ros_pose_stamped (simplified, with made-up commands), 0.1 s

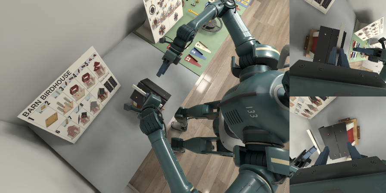R 452 -113 215, 25 58 -78, -33 -70 -63, 58. L 494 41 227, 14 -71 -69, -30 -69 65, 11. Base. Camera 512 286 819, -1 -38 -92, -97 -22 10
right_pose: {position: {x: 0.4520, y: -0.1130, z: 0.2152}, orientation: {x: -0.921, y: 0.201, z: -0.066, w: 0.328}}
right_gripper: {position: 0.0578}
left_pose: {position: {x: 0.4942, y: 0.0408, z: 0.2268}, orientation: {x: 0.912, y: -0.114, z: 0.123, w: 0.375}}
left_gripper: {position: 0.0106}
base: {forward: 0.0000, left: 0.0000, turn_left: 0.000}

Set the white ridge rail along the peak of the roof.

right_pose: {position: {x: 0.4521, y: -0.1130, z: 0.2151}, orientation: {x: -0.921, y: 0.201, z: -0.066, w: 0.328}}
left_pose: {position: {x: 0.4795, y: 0.0194, z: 0.2251}, orientation: {x: 0.902, y: -0.111, z: 0.118, w: 0.401}}
left_gripper: {position: 0.0000}
